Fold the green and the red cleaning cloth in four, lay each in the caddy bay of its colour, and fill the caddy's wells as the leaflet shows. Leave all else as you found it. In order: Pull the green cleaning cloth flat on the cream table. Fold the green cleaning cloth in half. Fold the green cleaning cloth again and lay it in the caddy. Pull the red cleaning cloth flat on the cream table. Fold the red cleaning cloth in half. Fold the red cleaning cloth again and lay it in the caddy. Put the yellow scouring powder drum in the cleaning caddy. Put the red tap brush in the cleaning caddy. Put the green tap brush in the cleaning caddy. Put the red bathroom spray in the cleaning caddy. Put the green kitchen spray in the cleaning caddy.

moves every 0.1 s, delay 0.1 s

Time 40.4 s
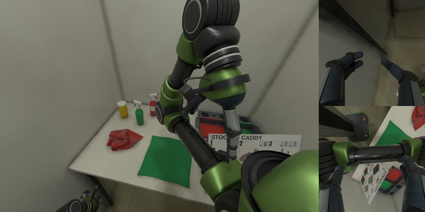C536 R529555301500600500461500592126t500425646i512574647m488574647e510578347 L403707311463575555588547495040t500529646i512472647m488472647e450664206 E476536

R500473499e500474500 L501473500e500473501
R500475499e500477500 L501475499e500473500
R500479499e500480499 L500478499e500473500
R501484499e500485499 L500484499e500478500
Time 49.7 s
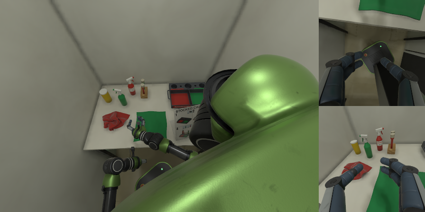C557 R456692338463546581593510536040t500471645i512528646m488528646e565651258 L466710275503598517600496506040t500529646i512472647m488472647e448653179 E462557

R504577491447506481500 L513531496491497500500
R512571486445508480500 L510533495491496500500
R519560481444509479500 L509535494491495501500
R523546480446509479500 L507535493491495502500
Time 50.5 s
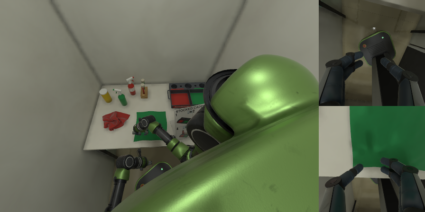C558 R464728328499600501599501515040t500471645i512528646m488528646e541657269 L472728272500600500599500514040t500529646i512472647m488472647e446655185 E462557

L501500498
hold
B503500499
B510499497
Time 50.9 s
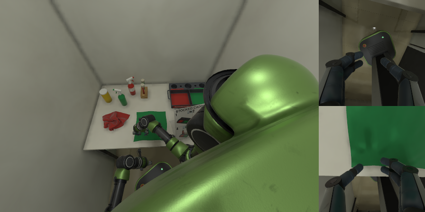C557 R464728328500600500599500514040t500471645i512528646m488528646e541657270 L472728272500600500599500514040t500529646i512472647m488472647e446655185 E462557

B521498493
B533498490
B544497487
B552496484
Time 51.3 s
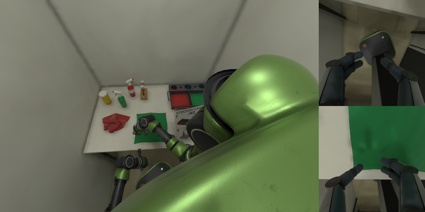C557 R463728329500600500599500515040t500471645i512528646m488528646e538657274 L471728273500600500599500514040t500529646i512472647m488472647e443655190 E462557

B557495482
B560495481
B561495481
B560495482
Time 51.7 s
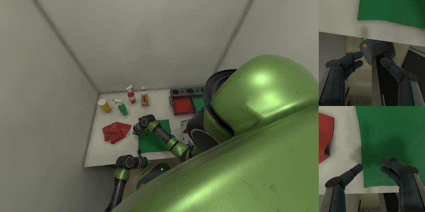C557 R464728328500600500599500514040t500471645i512528646m488528646e540657272 L472728272500600500599500514040t500529646i512472647m488472647e445655188 E462557

B556496483
B549496485
B540497487
B531498491
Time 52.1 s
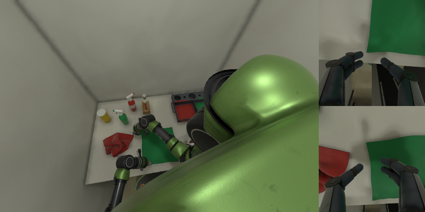C558 R465728328500600500599500514040t500471645i512528646m488528646e542657269 L472728271500600500599500514040t500529646i512472647m488472647e447655184 E462557

R502498497 B520499494
hold
hold
hold
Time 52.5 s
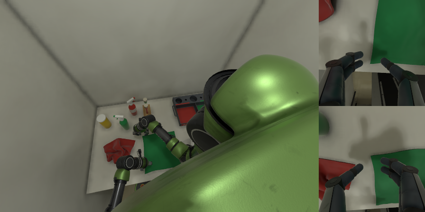C558 R465728327500600500599500514040t500471645i512528646m488528646e542657268 L472728270500600500599500514040t500529646i512472647m488472647e447655183 E462557

hold
hold
hold
hold
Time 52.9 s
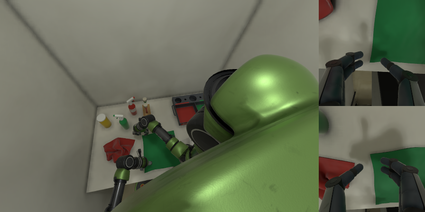C557 R464728329500600500599500515040t500471645i512528646m488528646e540657271 L471728272500600500599500514040t500529646i512472647m488472647e446655186 E462557

hold
hold
R502500497 L502501497
R506509492 L508509488500499500500
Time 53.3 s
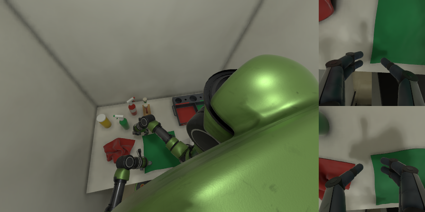C557 R464728328500600500599500514040t500471645i512528646m488528646e541657270 L472728272500600500599500514040t500529646i512472647m488472647e446655185 E462557

R510519488 L514520480500498500500
R510528488 L513528480500498500500
R506530492 L508531487
R502526497 L503527495
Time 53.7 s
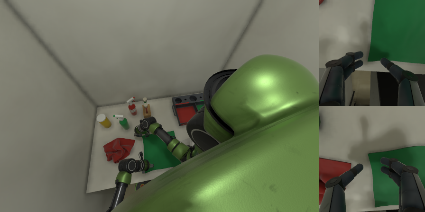C557 R466733325500600500599500515040t500471645i512528646m488528646e542657268 L475733267500600500599500516040t500529646i512472647m488472647e444654183 E462557

R501520499 L501520499
L500511500
R501505500 L500505500
hold
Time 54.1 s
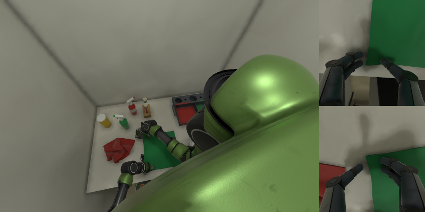C557 R467741325500600500599500515040t500471645i512528646m488528646e542657269 L475741266500600500599500516040t500529646i512472647m488472647e444654184 E462557

hold
hold
R500500499
hold
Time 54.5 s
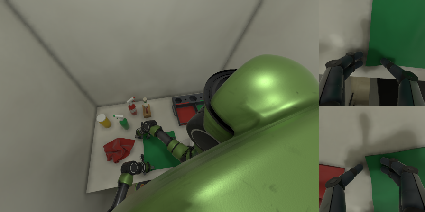C557 R467741325500600500599500515040t500471645i512528646m488528646e541657269 L475741266500600500599500516040t500529646i512472647m488472647e444654184 E462557

L501501500
R500501499 L501502500
L501503499
L500503499
R501501500 L500503499
hold
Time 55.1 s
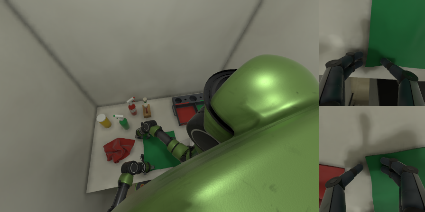C557 R467741325500600500599500515040t500471645i512528646m488528646e541657269 L475742266500600500599500516039t500529645i512472647m488472647e444655184 E462557

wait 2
R500501499t500504500i500496500m500496500 Lt500496500i500505500m500505500
hold
Rt500504500m500496500 Lt500496500i500505500m500505500
Rt500504500i500496500m500496500 Lt500496500i500505500m500505500
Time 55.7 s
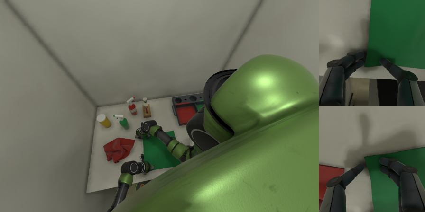C557 R467741325500600500599500515034t500475645i512525646m488525646e541657270 L476742266501600500599499516033t500526645i512476647m488476647e444655184 E462557

Rt500504501m500496501 Lt500496500i500505500m500505500
Rt500504501i500496501m500496501 Lt500496500i500505500m500505500
Rt500505500m500496500 Lt500496500i500505500m500505500
Rt500506500i500496501m500495500 Lt500496501i500505500m500505500
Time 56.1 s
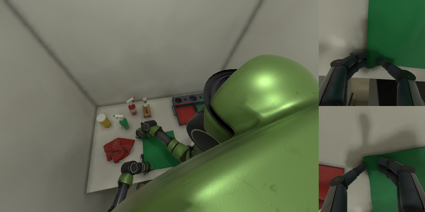C557 R467741325500600500599500515026t500479646i512522646m488521647e541657270 L476742267501600500599499516025t500523645i512481647m488481647e444655184 E462557

Rt500506500i500495500m500495500 Lt500496501i500505500m500505500
Rt500506500i500495500m500495500 Lt500496500i500505500m500505500
Rt500506500i500495500m500495500 Lt500495500i500505500m500505500
Rt500506500i500495500m500495500 Lt500495500i500505500m500505500
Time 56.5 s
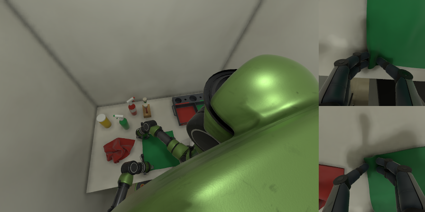C557 R467741325500600500599500515013t500486646i512516647m488516646e541657270 L476742267501600500599499516014t500518645i512487647m488487647e444655185 E462557

Rt500506500i500495500m500495500 Lt500496500i500506500m500506500
Rt500506499i500495500m500495500 Lt500495500i500506500m500506500
Rt500507499i500495500m500495500 Lt500498500i500506499m500506499
Rt500507499i500495500m500494500 Lt500501500i500507499m500506499
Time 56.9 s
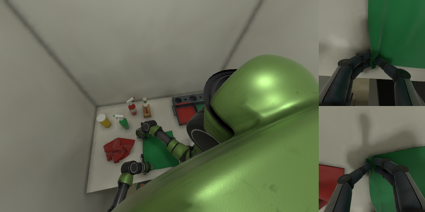C557 R467741325500600500599500515005t500491646i512512647m488512647e541657270 L476742267501600500599499516005t500515645i512492647m488492647e444655185 E462557

Rt500502499i500494499m500498499 Lt500501500i500507499m500506499
Ri500493499 Lt500494498i500505498m500505498
Rt500510496i500494497m500492497 Lt500481492i500514492m500513493
Rt500522489i500485493m500483493 Lt500470484i500523486m500522487
Rt500532480i500477488m500475488 Lt500468481i500525485m500524486
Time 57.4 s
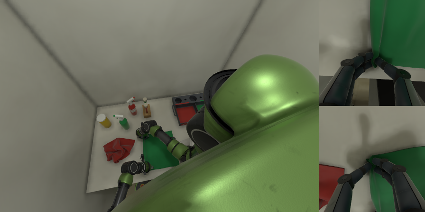C557 R467741325500600500599500515002t500492647i512509647m488511647e541657270 L475742267500600500599499516001t500514645i512496647m488497646e444655185 E462557

Rt500533477i500474486m500473486
R500496499t500531478 L499496499m500523486
R500486498 L499486500
R500473497 L499473500
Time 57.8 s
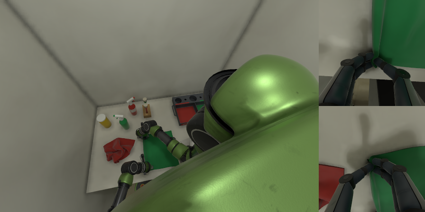C557 R467741325500600500599500515000t500496645i512509646m488509646e542657269 L475741267500600500599500516000t500513644i512497646m488497646e444655184 E462557

R498462497 L498461501
R497454497 L497454500
R497450498 L496450499500500501500
R496448498500499500500 L496448498
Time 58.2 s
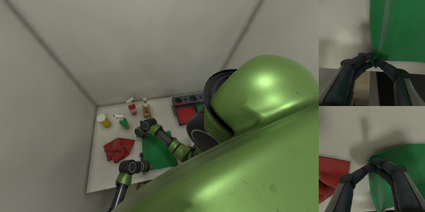C557 R466729324500600500599500515000t500496645i512509646m488508646e544657267 L475729267500600500599500516000t500513644i512497646m488497646e444653180 E462557

R496447499 L496447499
R496456499 L497457498
R498472499 L498473499
hold
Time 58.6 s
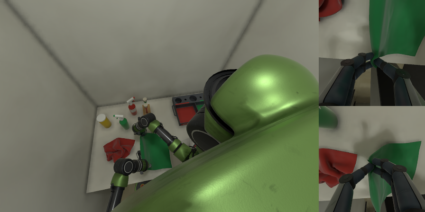C557 R465712324500600500599500515000t500496645i512509646m488508646e545657266 L473713267500600500599500516000t500513644i512497646m488497646e444653178 E462557

hold
hold
hold
hold
hold
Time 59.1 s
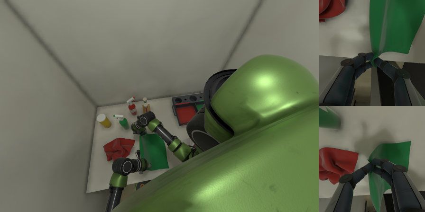C557 R465711323500600500599500515000t500496645i512509646m488508646e545657267 L473711267499600500599501516000t500513644i512497646m488497646e444653178 E462557

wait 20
R511510502 L513510502
R521521504 L526520505500499500500
R531530506 L537529507
R535533507501499500500 L539532507500498500500
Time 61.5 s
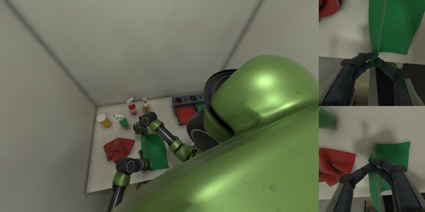C557 R470716325500600500599500515000t500496645i512509646m488508646e546656264 L479716268499600500599501517000t500513644i512497646m488497646e442654182 E462557

R536533507 L538533506
R535534506 L536533505
R533533505 L533532505500499499500
R529531504 L529530504
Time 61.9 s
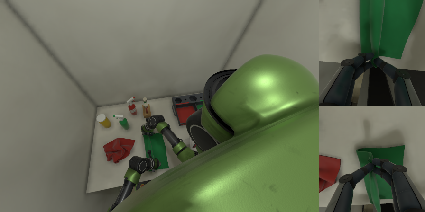C557 R481727327500600500599500516000t500496645i512509646m488508646e546655259 L491727270499600500598501518000t500513644i512497646m488497646e440655190 E462557

R520521503 L520522503
R510511501
R503503500
hold
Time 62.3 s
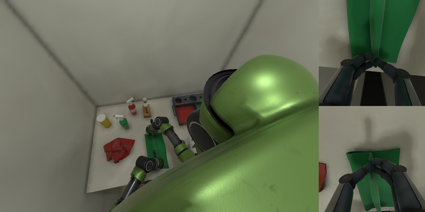C557 R486733327500600500599500516000t500496645i512509646m488508646e545655258 L496733271499600499598501519000t500513644i512497646m488497646e441656193 E462557

hold
hold
R500499499500499500500
R505500500 L504501500
R514502502 L509502501
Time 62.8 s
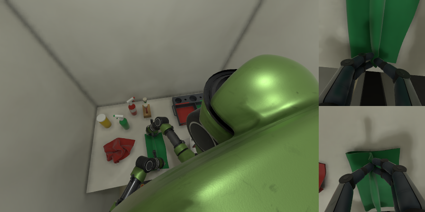C557 R486733328500600501599500516000t500496645i512509646m488508646e545655258 L496733271500600500598500519000t500513644i512497646m488497646e441656194 E462557

R522505504 L514505502501500500500
R525508504 L515507502
R524510504 L514511501
R521513504 L512513501500500499500
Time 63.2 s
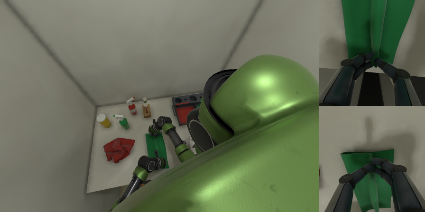C557 R493735329500600500599500517000t500496645i512509646m488508646e544655256 L500735272499600500598501519000t500513644i512497646m488497646e442657197 E462557

R515512503 L509512501
R509508501
L502503500
hold
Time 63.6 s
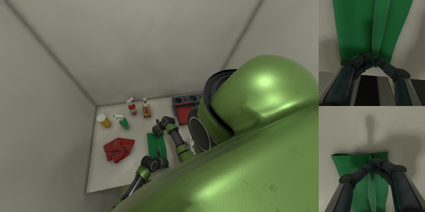C557 R498738330500600500599500517000t500496645i512509646m488508646e542655255 L503738272500600500598500519000t500513644i512497646m488497646e443657199 E462557

hold
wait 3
R500499500t500526482i500478488m500479488 Lt500473484i500520488m500519488
R500498500t500507493i500494495m500495495 L500499499t500488493i500504495m500503495
Rt500484500i500512500m500513500 L500498499t500506500i500485500m500485500
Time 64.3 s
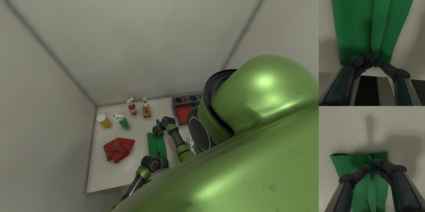C557 R498738330500600500599500517000t500495644i512510646m488509646e542655255 L503738272500600500598500519000t500512644i512496646m488496645e443657199 E462557

R500498500t500476502i500518501m500519501 Lt500514501i500480501m500479501
R500498499t500474502i500520501m500520501 L500498499t500516502i500480501m500479501
R500498499t500486501i500511501m500511501 L500498499t500510502i500488501m500488501
R500498499t500496500i500504500m500504500 Lt500503501i500496501m500496501
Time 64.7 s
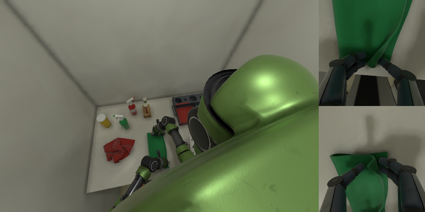C557 R498738330500600500599500517038t500472645i512527646m488527646e542655255 L503738272500600500598500519032t500525645i512476646m488476646e443657198 E462557

R500495499499500500500 L500495500i500500501
R500479500498500499500 L500480500t500499500i500501500m500501500
R500463500496499498500 L500463500
R500456497497493496500 L498456499
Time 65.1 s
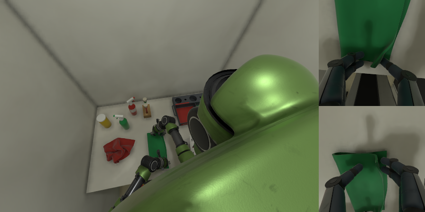C557 R498732330501600498598500517041t500471645i512528646m488528647e542655255 L503732272500600500598500519035t500526646i512475647m488475647e442657197 E462557

R501462493498485494500 L495460498500499500500
R503476487501472493500 L491474498500499499500
R505489482503462493500 L488486498500498498500
R505497478505454494500 L486494498500498498500
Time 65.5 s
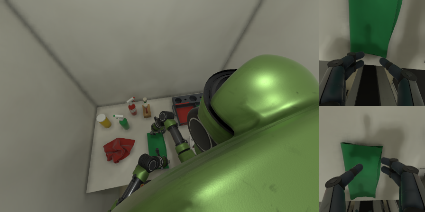C557 R498723327507600499593494536041t500471645i512528646m488528647e543655255 L501722272501600500598499520034t500526646i512475647m488475647e441656195 E462557

R506500477505451495500 L485496499501498498500
R506501477506450496500 L484497498501498498500
R507501477506450497500 L484498498
R507501477506450498500 L484498498500498498500
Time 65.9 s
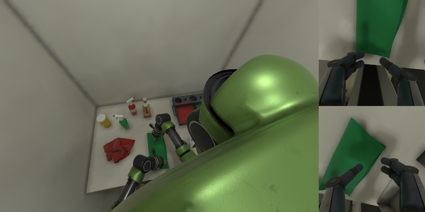C557 R500723320510599511559485579041t500471645i512528646m488528647e547654254 L496721272504600501598496522034t500526646i512475647m488475647e440656191 E462557

R507501477506451499500 L484499498500498498500
R507502477506451500500 L485499498500498498500
R506501477505450501500 L485499499
R506501477505450501500 L485499499500499498500
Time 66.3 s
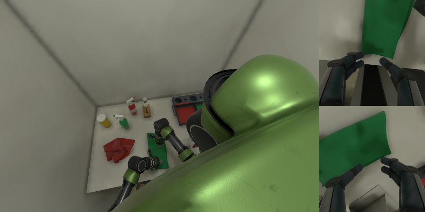C557 R503723313500597523501477597041t500471645i512528646m488528647e555652250 L491721271506600501597493524034t500526646i512475647m488475647e440655186 E462557

R506501477504450502500 L485499499500498498500
R505501477503450502500 L485500499
R505502478502450502500 L486500499501498499500
R504501478501450501500 L487500499501499499500
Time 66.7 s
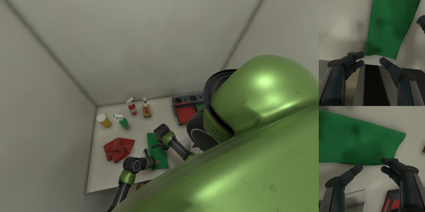C557 R504724306486596523454473585041t500471645i512528646m488528647e561649248 L486720271508600501596492526034t500526646i512475647m488475647e441654184 E462557

R503502478500450501500 L488500499500499499500
R502501478500450500500 L488501500500498498500
R501502478500450499500 L488501500
R500502478500450498500 L488501500
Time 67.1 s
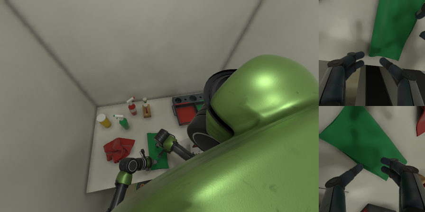C557 R504724298474596510412472540041t500471645i512528646m488528647e571646249 L482721271511599502596489528034t500526646i512475647m488475647e443654182 E462557

R499502478499450498500 L489501500500499499500
R498502477500450497500 L489501501500499499500
R498502477500450496500 L489502501500498499500
R497502477502450495500 L490502501
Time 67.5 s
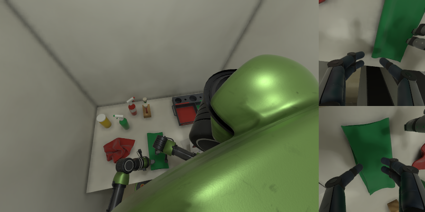C557 R504725290476597495404476485041t500471645i512528646m488528647e577646258 L478721271512599502595488529034t500526646i512475647m488475647e445654181 E462557

R496502477502450495500 L490502501500499499500
R495502477503450495500 L490502501500499499500
R495503477504451495500 L490502501500499499500
R495503476506451495500 L490502501499498499500
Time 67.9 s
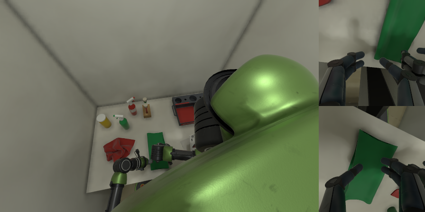C557 R503726282487598488427482434041t500471645i512528646m488528647e580646273 L475722272513599502594487530034t500526646i512475647m488475647e447654181 E462557

R494503476507451496500 L491502500
R494502475507451497500 L491502501500499499500
R494502476508451498500 L491502500500499499500
R494503475508451499500 L491503500500499499500
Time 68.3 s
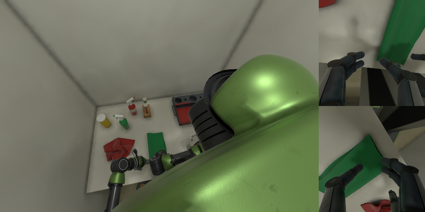C557 R501727274498600492473492404041t500471645i512528646m488528647e575647290 L472723272514599502594486532034t500526646i512475647m488475647e448654181 E462557

R494503477508453500500 L492503500500499499500
R496502483506466500500 L494502500
hold
R500500496
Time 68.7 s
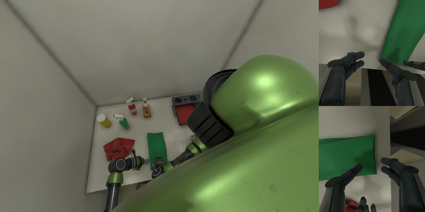C557 R500728269500600500515500401041t500471645i512528646m488528647e569648300 L470723272515599502593485532034t500526646i512475647m488475647e450654181 E462557

hold
hold
hold
R499514502500501500500
R499527504500502500500
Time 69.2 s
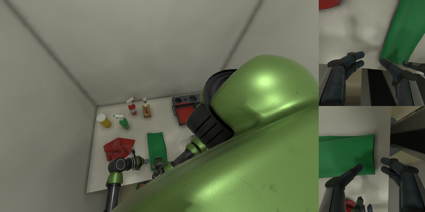C557 R500728268500600500516500401041t500471645i512528646m488528647e568648300 L469723272515599502593485532034t500526646i512475647m488475647e450654181 E462557

R499535505
R499533502
R500525501
R500517500
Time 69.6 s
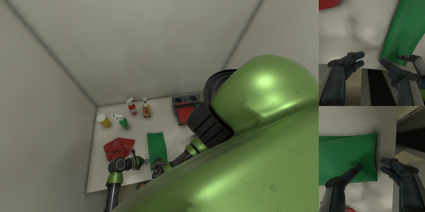C557 R499738270500600500515500401041t500471645i512528646m488528647e567649297 L470723272515599502593485532034t500526646i512475647m488475647e450654181 E462557

R500509500
L500500500
hold
hold
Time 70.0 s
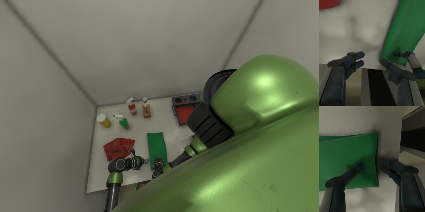C557 R499741270500600500515500401040t500471645i512528646m488528647e566650297 L469723272515599502593485532034t500526646i512475647m488475647e450654181 E462557

Rt500504500i500495500m500495500
hold
Ri500495500m500495500
Rt500504500i500495500m500495500
Ri500495500m500495500
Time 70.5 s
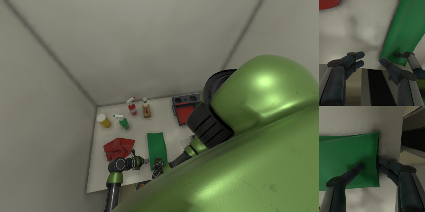C557 R499741270500600500515500401034t500473645i512524646m488524647e566650297 L469723272515599502593485532034t500526646i512475647m488475647e450654181 E462557

Rt500504500i500495500m500495500
Ri500495500m500495500
Rt500503501i500495500m500495500
Rt500503501i500495500m500495500
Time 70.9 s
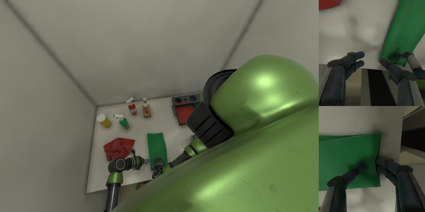C557 R499741270500600500515500401024t500476645i512518647m488518647e566650297 L469723272515599502593485532034t500526646i512475647m488475647e450654181 E462557

Rt500504501i500495500m500495500
Rt500499500i500495500m500495500
Ri500495500m500495500
Ri500495500m500495500
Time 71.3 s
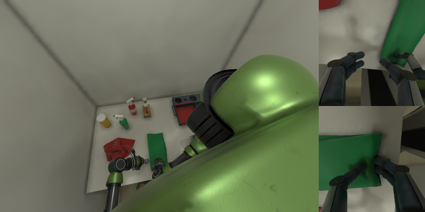C557 R499741270500600500515500401018t500478645i512512647m488512647e566650297 L469723272515599502593485532034t500526646i512475647m488475647e450654181 E462557

Ri500494500m500495500
Ri500494500m500494500
Ri500494500m500494500
Ri500494500m500494500
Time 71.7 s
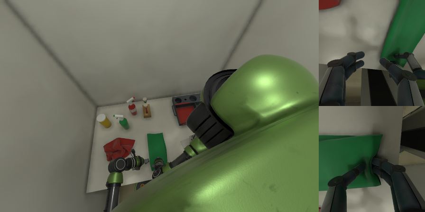C557 R499741270500600500515500401013t500477645i512506647m488506647e566650297 L469723272515599502593485532034t500526646i512475647m488475647e450654181 E462557

Ri500498499m500498499
Rt500513496i500490495m500490495
Rt500525490i500481489m500482489
Rt500531484i500477485m500477485
